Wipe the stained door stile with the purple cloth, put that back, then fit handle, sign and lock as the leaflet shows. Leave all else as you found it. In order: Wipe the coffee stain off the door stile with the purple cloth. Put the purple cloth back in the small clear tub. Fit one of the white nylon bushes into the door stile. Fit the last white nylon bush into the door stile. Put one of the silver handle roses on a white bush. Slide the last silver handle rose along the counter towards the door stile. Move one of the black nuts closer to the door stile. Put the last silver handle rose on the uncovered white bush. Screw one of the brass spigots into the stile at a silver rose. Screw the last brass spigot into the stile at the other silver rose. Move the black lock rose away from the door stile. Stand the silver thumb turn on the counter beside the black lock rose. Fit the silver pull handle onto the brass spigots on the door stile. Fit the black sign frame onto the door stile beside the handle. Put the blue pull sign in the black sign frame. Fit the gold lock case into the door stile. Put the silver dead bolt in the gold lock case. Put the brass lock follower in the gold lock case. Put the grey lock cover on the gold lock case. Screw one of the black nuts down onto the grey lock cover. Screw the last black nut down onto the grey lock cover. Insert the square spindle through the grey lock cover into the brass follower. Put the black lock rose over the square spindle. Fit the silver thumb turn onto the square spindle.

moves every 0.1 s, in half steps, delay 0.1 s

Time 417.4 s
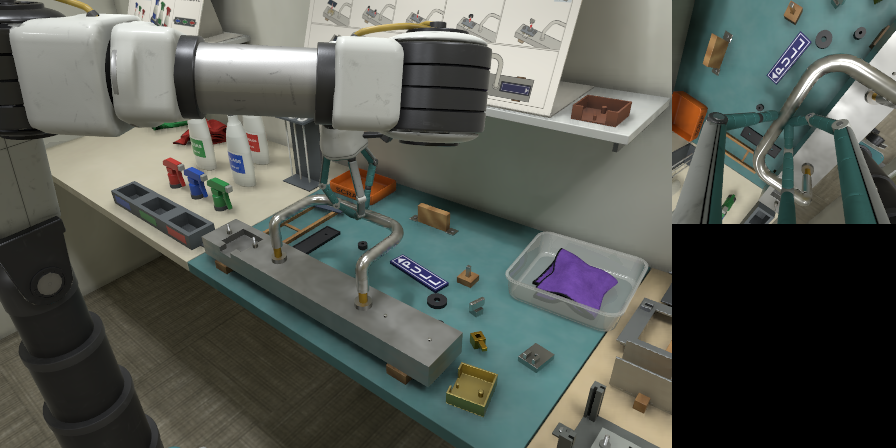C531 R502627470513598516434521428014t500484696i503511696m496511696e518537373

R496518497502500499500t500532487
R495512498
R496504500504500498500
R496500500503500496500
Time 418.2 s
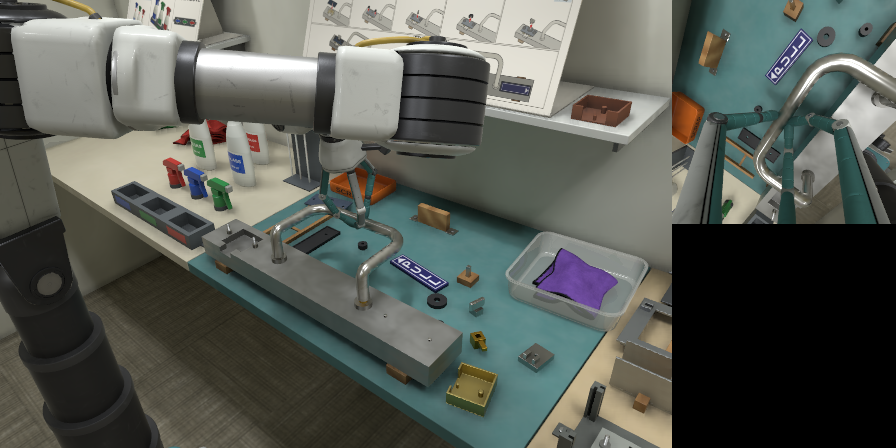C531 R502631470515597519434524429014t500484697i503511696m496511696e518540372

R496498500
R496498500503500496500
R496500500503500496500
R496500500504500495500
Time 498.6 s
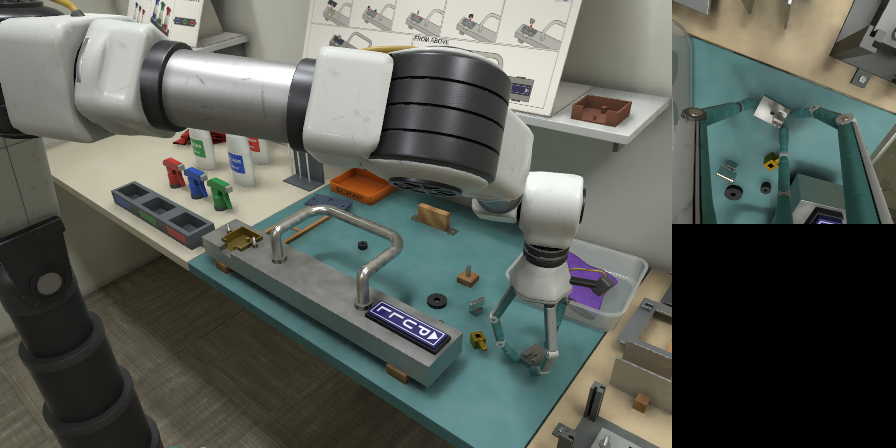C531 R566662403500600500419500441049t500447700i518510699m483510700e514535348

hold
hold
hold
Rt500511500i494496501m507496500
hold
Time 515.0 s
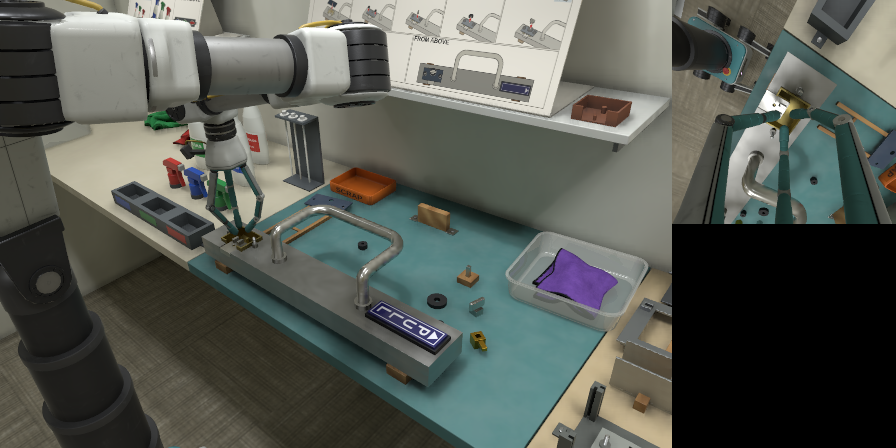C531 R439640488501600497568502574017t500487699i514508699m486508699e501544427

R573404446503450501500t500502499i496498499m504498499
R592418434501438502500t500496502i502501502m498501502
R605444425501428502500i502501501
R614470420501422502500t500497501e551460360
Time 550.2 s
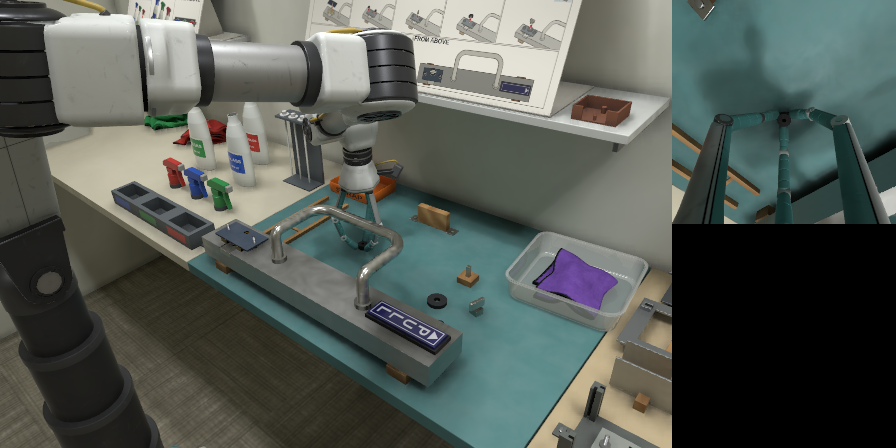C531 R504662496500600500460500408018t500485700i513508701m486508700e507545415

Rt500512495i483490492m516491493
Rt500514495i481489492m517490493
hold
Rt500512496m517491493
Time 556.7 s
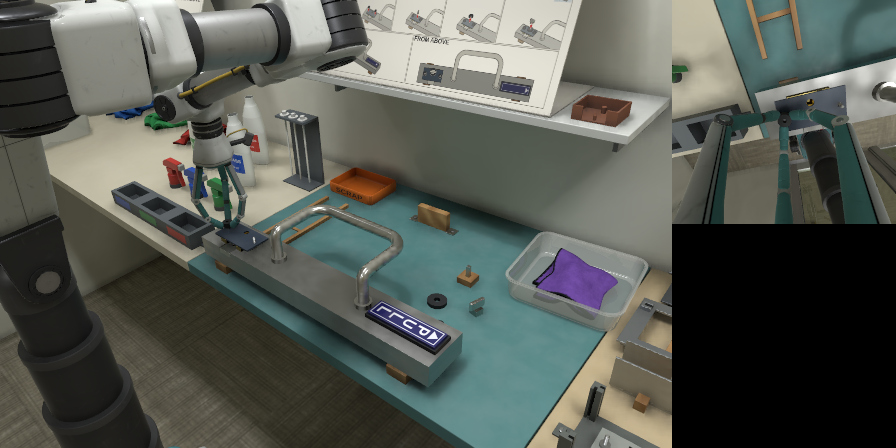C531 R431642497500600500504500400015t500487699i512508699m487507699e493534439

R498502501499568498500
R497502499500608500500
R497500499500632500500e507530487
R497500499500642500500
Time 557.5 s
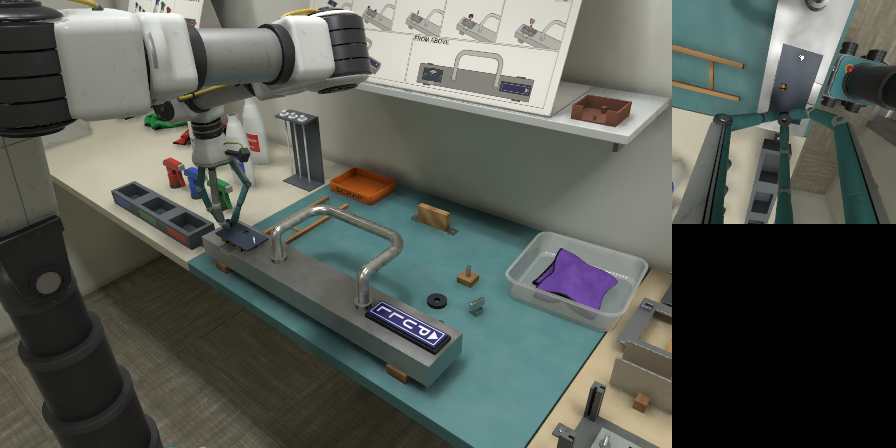C531 R431642497500600500405500467015t500486699i513507699m488507699e494544436

R497500499500644500500t501514495i477489490m518490492
R497500499500644500500t501514495i476489490
R496500500500644500500t501514495i477489490
R496500502500644500500t501514495i477489490m519490492e497542486
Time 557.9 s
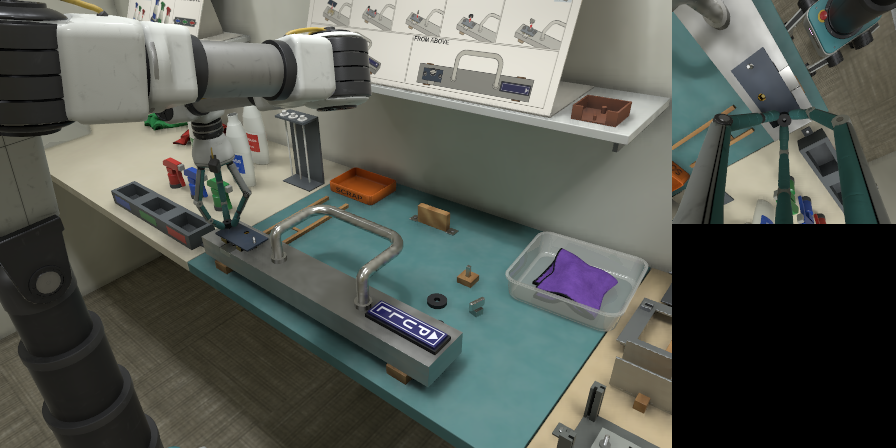C531 R431642497500600500411500547015t500486699i513507699m488507699e494550433

R496500502500642500500
R496500502500642500500
R496500502500642500500
R496500502500644500500e493544483
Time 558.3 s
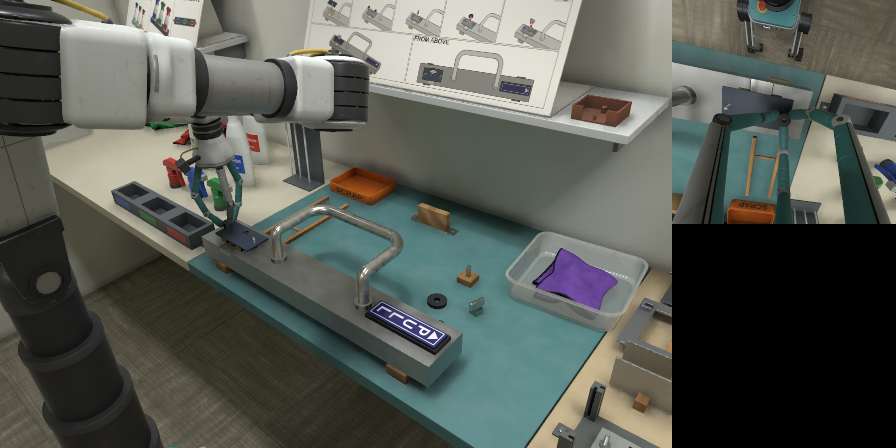C531 R431642496500600500463500593015t500486699i512507699m488506699e494555432

R496500502500644500500
R496500502500642500500
R496500502500642500500
R496498502500642500500e486546483
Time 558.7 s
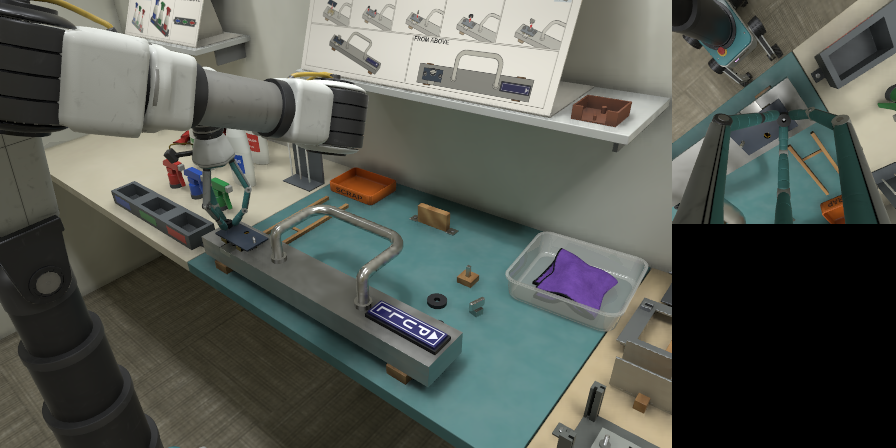C531 R431642496500600500541500591015t500486699i512507699m488506699e492563429

R496498502500644500500
R496498502502644499500
R496500502502642499500e479550482
R496498502501618497500t501514495i477488490m520491492
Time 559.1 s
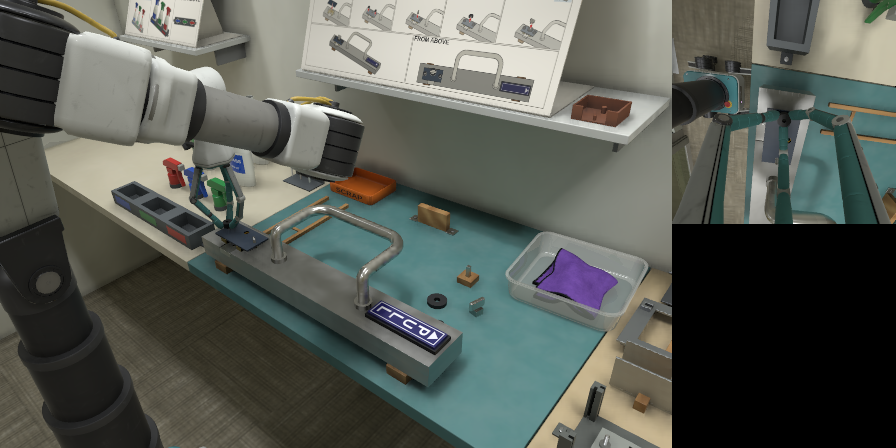C531 R431642496500600500595500533015t500486699i512507699m487506699e489571426

R497498504500576500500
Rt501514496i478488491
hold
hold
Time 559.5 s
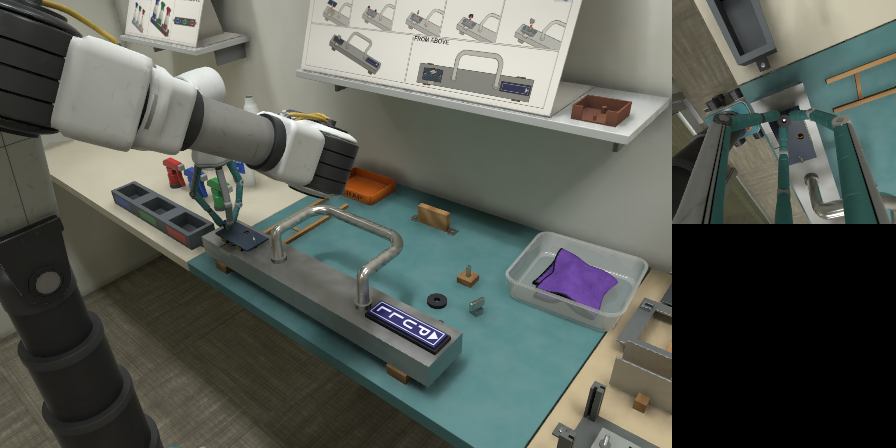C531 R431642496499600500600501490015t500486699i512508699m487507699e487576425

hold
Rt501510496i483490493m516493494
R498500501t500504499i494496498m505498498
Rt500499500i501500500m499500500
Rt500499500i501501500m499500500
Rt500498500i502501500m499501500
Rt500498500i502501500m499501500
Rt500494500i505503500m496503500
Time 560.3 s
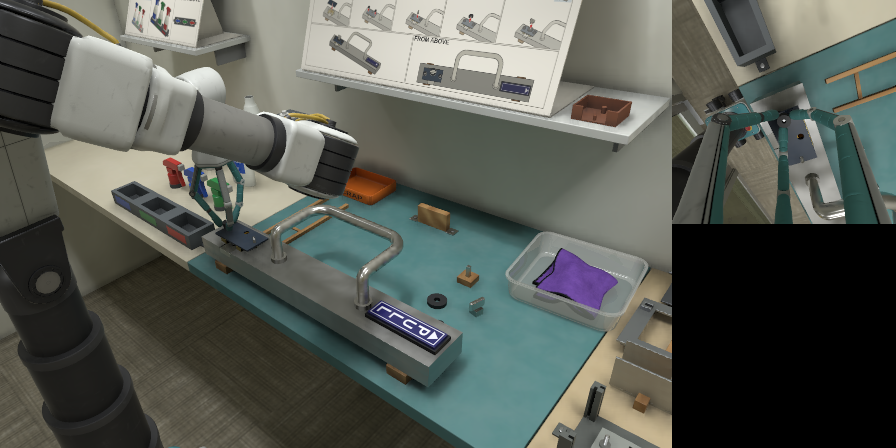C531 R431642497499600500599501490021t500483699i514509699m484508699e487576425

Ri505502500m496503500
Rt500496500
hold
R497498499499492498500
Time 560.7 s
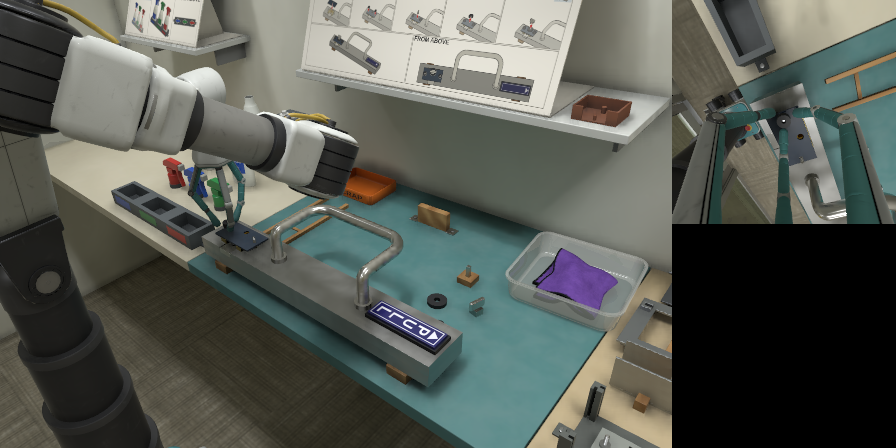C531 R431642497500600500600501490032t500478699i519511699m480511699e487576424

R497498499499456498500i501500500
R497498499500414500500
R497498499500380500500e524454514
R497498499500366500500
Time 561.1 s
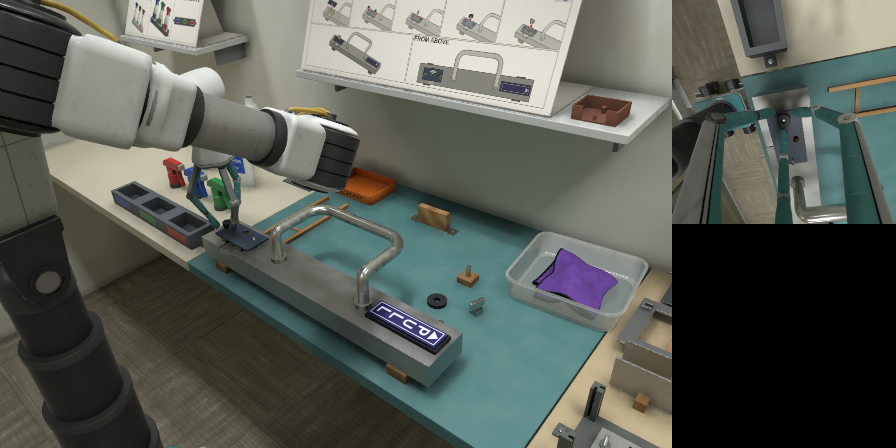C531 R431643497500600500598500518032t500478699i520511699m480511699e488575425

R497498499500362500500
R497498499500362500500e519448515
R497498499500360500500
R497498499500360500500
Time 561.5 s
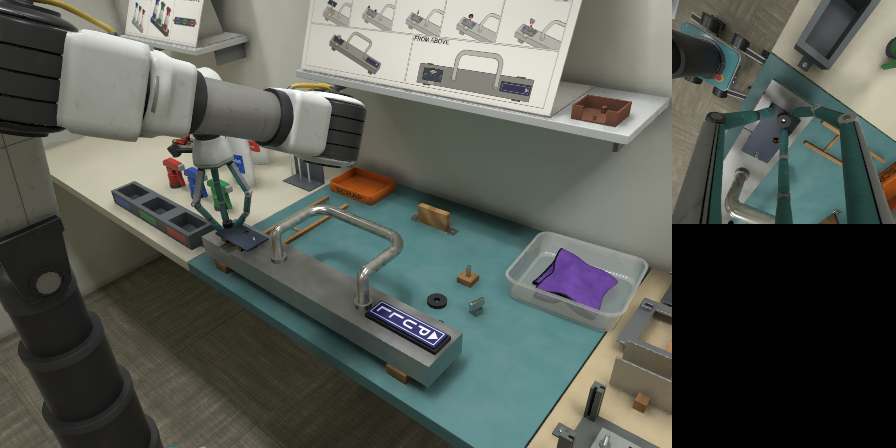C531 R431642496500600500557500582032t500478699i520511699m480511699e491567428

R498498501500360500500
R498498501500360500500e512452514
R497498499500360500500
R497498499500360500500
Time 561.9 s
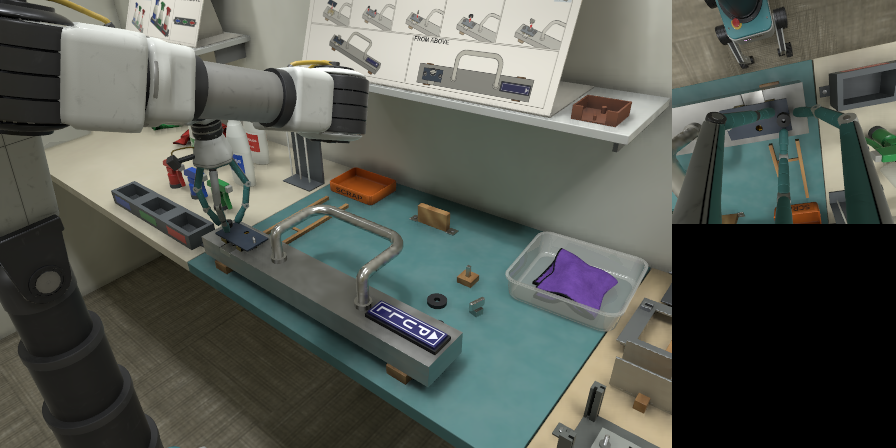C531 R431642497500600501481499598032t500478699i520511699m480511699e493559431

R497498499500360500500
R498498501500360500500e504456516
R497498499500360500500
R498498501499362498500
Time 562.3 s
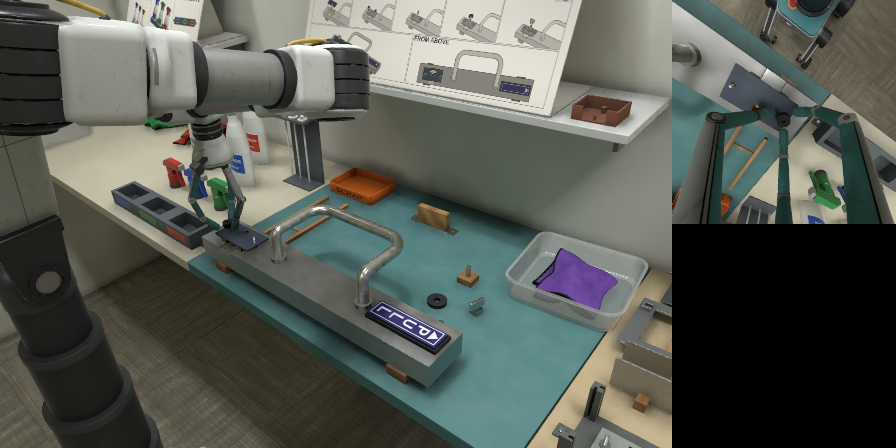C531 R431642497500600501412500547032t500478699i520511699m480511699e494550434

R497498499499362498500
R497498499500360500500
R498498501500360500500e501460511
R497498499500360500500
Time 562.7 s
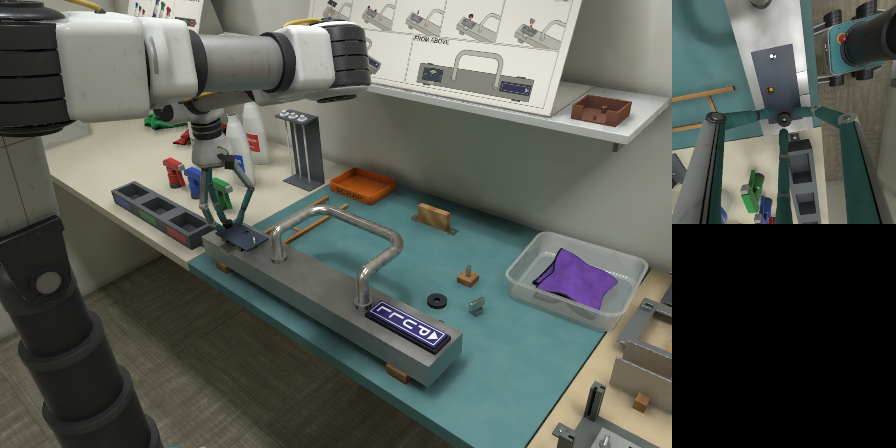C531 R431643496500600500404500471032t500478699i520511699m480511699e494544436

R497498499500360500500
R497498499500360500500
R497498499500360500500e497466511
R497498499500360500500
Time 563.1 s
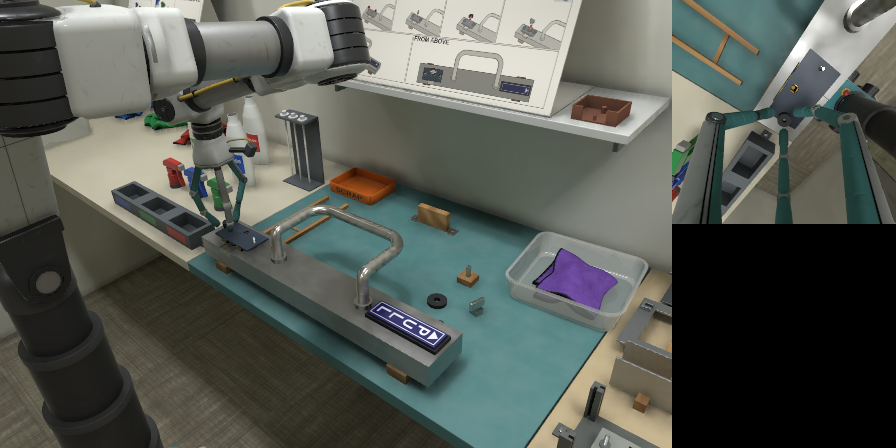C531 R431642496500600500454500411032t500478699i520511699m480511699e494538438

R498498501500360500500
R497498499500360500500e492466514
R497498499500360500500
R497498499502368499500
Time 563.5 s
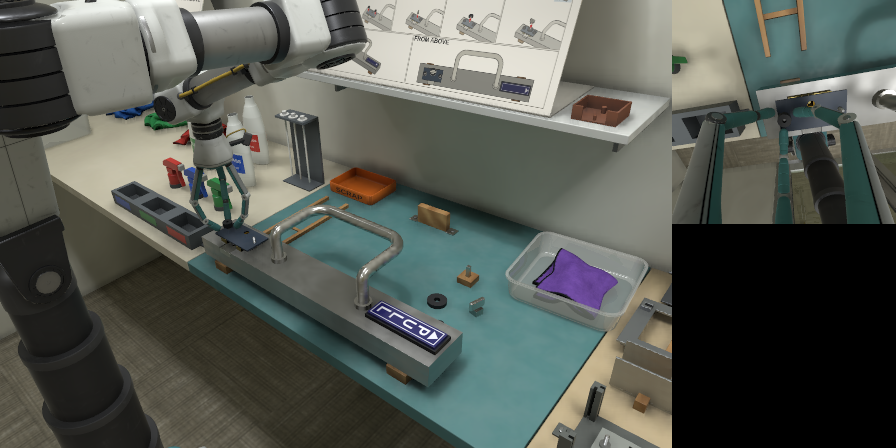C531 R431642496500600500531500405032t500478699i520511699m480511699e492532440

R497498499500404500500
hold
R498498501500480500500
hold
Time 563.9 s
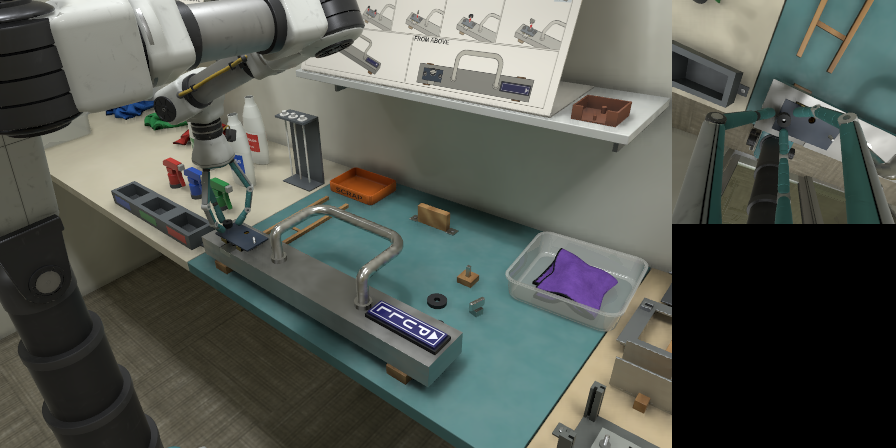C531 R431642496500600500567500426032t500478699i520511699m480511699e492530441

hold
hold
Rt500504500i496498500m504498500
R497500499t500509500i492496500m508496500
Rt500503499i495497499m505497499
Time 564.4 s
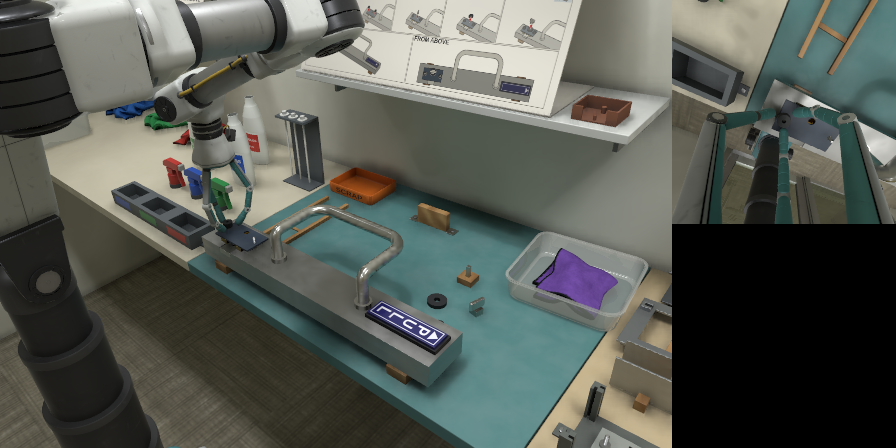C531 R431642497500600500567500426027t500480699i518510699m482510699e492530441

Rt500500501i500500501m500500501
Ri498499501
Rt500505499i494497498m507497498
Rt500512496i485491494m516491494
Rt500517494i480488491m522487491
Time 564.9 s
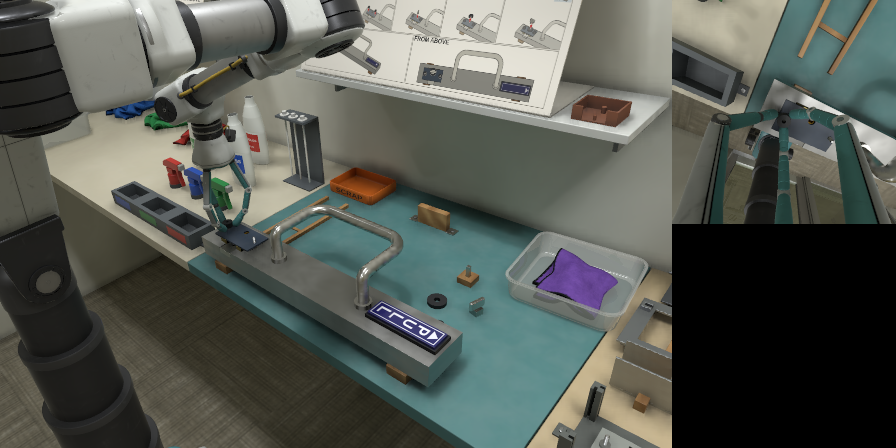C531 R431643496500600500567500426018t500485699i513507699m486508699e492530441

Rt500511497i487492495m514492495
Rt500510497i487492495
R498496501500524500500i486492495m514494495
R497496499500566500500
R497498499500606500500e505520493
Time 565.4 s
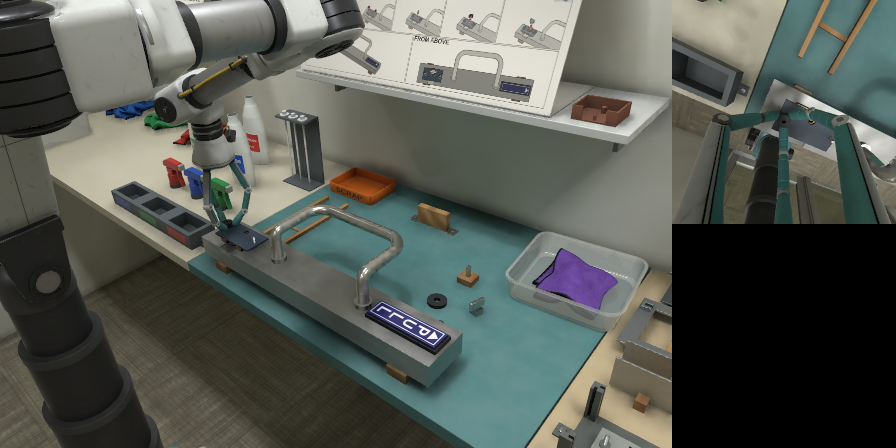C531 R431643496500600500563500422016t500486699i512507699m487507699e492531441

R497498499500628500500
R498498501500636500500
R498496501500638500500
R497496499499640498500i484493494m513491495
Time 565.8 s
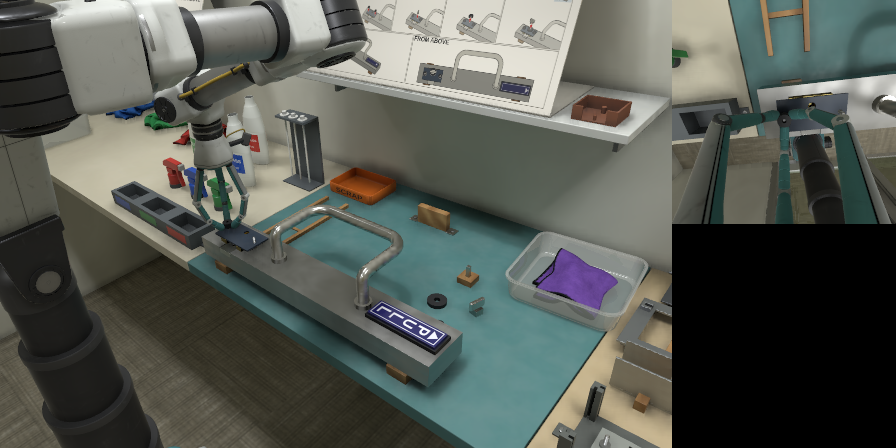C531 R431643497500600500497500400016t500486698i513507699m488508699e493535439

R497496499499640498500e505530488
R497498499499640498500t500512496i481492492m516490493
R497496499500640500500t500514495i479490491m518489492
R497496499500640500500i478490491m519489492
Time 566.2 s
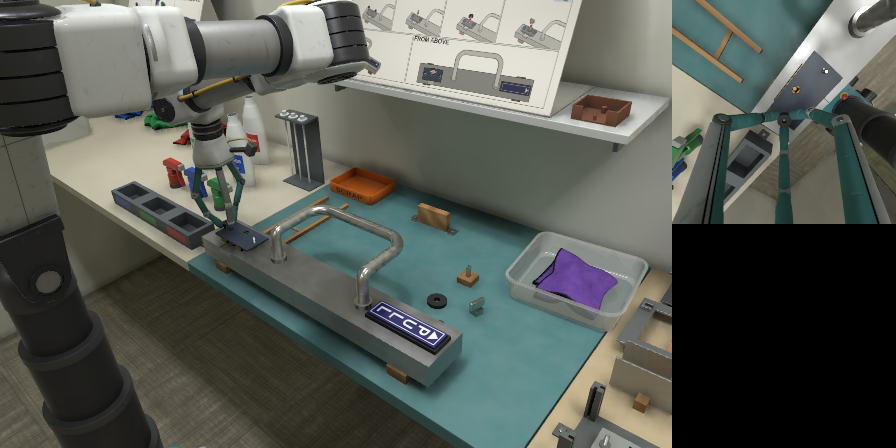C531 R431643497500600500434500425016t500486699i513507699m488508699e494539438

R497496499500640500500e504532486
R497496499500640500500
R496496500500640500500
R496496500500640500500
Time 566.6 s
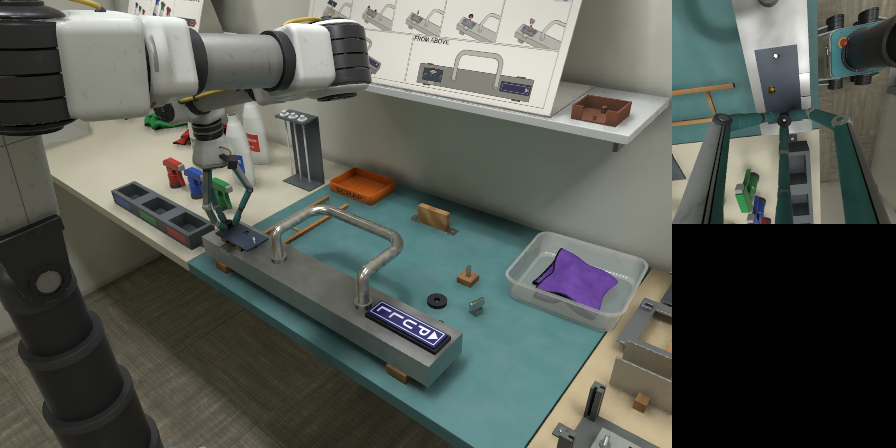C531 R431643496500600500400500494015t500486698i512507699m488507699e494545435

R496496500500640500500
R496496500499640498500e496538489
R496496500499640498500
R496496500500640500500
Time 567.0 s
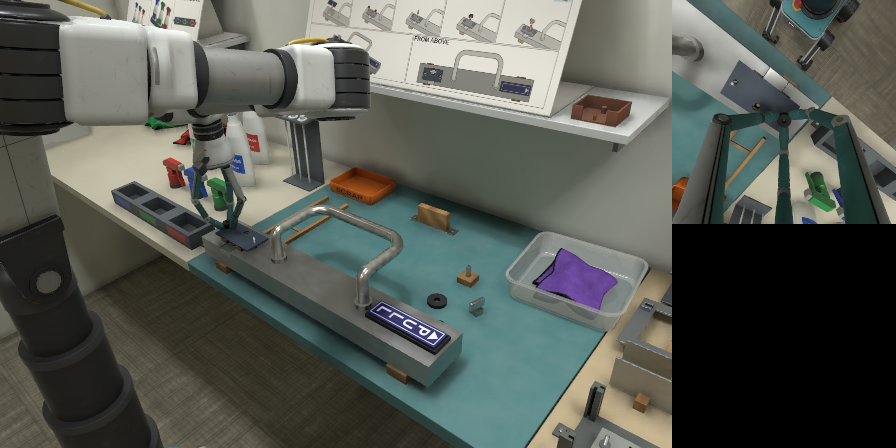C531 R431643496500600500433500574015t500486698i512507699m488507699e494554433

R496496500500640500500e496540484
R498496501500640500500
R496496502500640500500
R496496502502640499500t500512497i482491493m517492494
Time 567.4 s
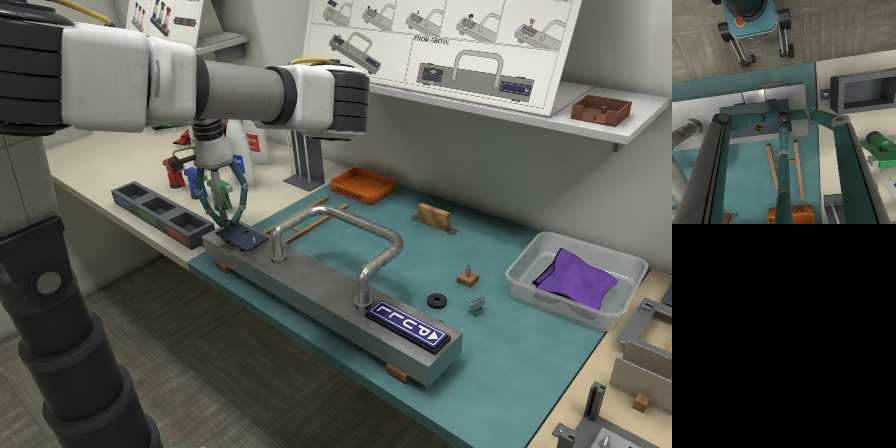C531 R431643496500600500505500600015t500486698i512507699m488507699e493561430

R496496502502640499500t500513496i480490492m519491493e489544483
R496496502500640500500t500514495i479490491m520490492
R496496502500640500500
R496496502500640500500
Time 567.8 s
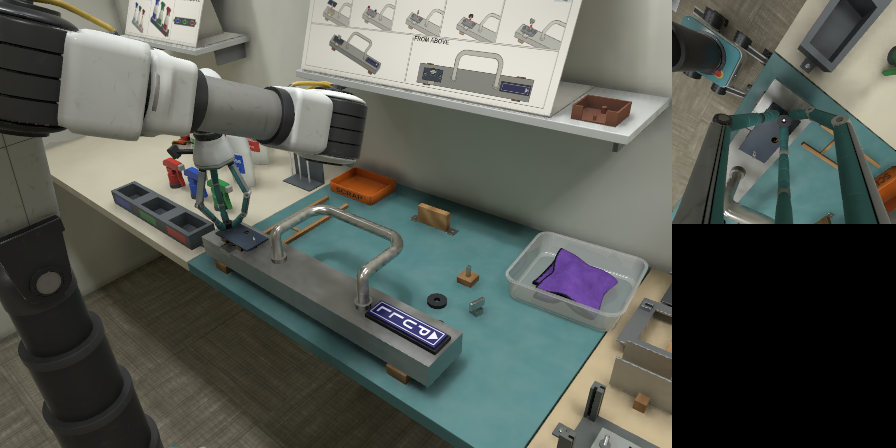C531 R431643496500600500568500573015t500486699i512507699m488507699e491567428

R496496502499640498500e480548484
R498496501499616498500
R498496501501574497500
R498496501502534499500
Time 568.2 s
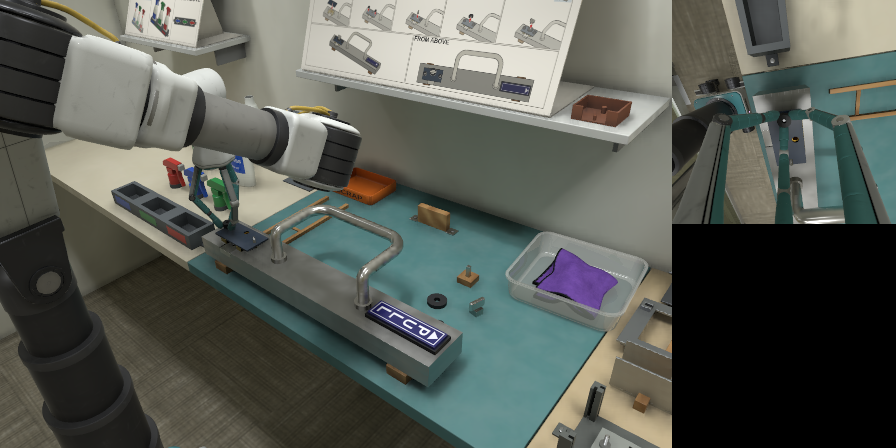C531 R431643496500600500600500499015t500486698i512507699m487507699e487576425

Rt501512496i481491492m519491492
Rt501514495i479489491m521490491
hold
Rt500510497i484492494m516493494
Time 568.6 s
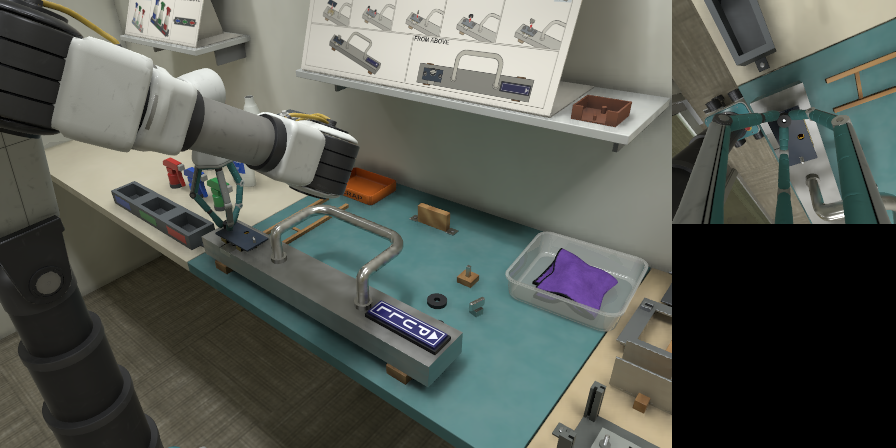C531 R431643496500600500599500490015t500486698i512507699m487507699e487576425

Rt500503499i495497498m505497498
Rt500499500i501500500m499500500
Rt500499500i501501500m499500500
Rt500499500i501501500m499501500
R497498499t500498500i502501500m499501500
Rt500495500i505503500m496503500
Rt500494500i505503500
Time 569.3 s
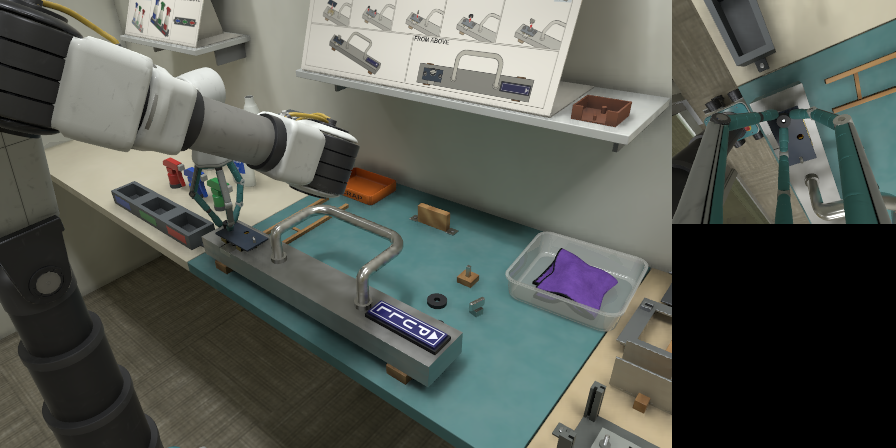C531 R431643497500600500600500490024t500481699i516509699m483509700e487576425

Ri504502500
hold
R497498499500494500500
R497498499500456500500
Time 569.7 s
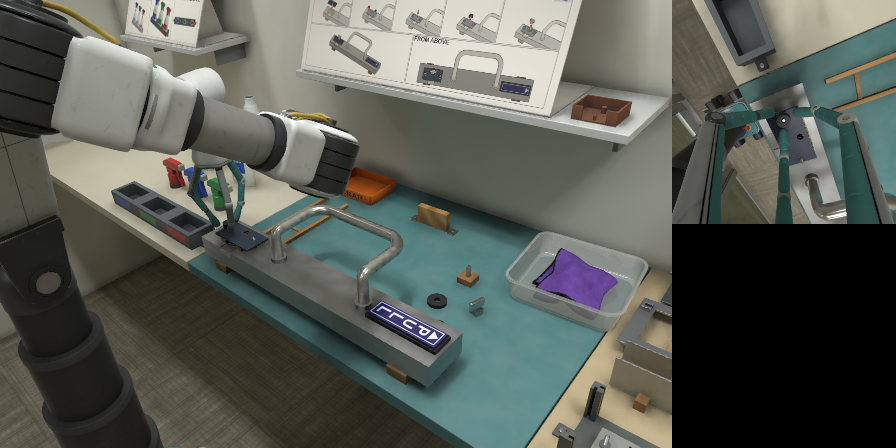C531 R431643497500600500600500491032t500477699i519511699m481511700e487576425

R497498499500414500500
R497498499499380498500e522452515
R496498500500366500500
R497498499500362500500
